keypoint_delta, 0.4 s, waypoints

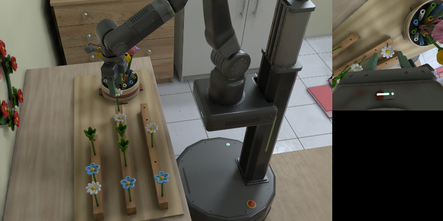R -184 855 1016, 0 100 0, 26 0 97, 57. Base. Camera 1030, 0 69 72, 100 0 0

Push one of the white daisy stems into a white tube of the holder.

R499534499 B500500500
